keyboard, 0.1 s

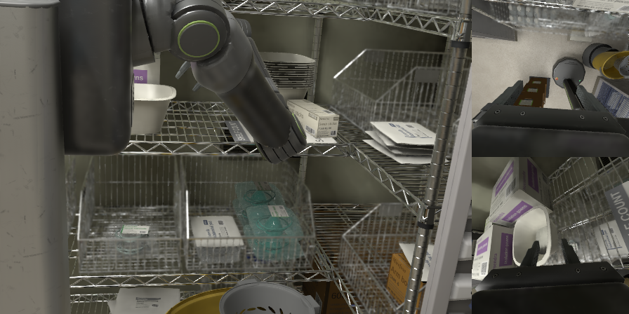R -105 253 1355, -51 65 56, 82 57 8, 44. L -642 122 968, 0 100 0, 99 0 15, 110. Camera 1408, 2 32 95, 100 -6 0

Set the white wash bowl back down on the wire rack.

R> d10 r4 s12
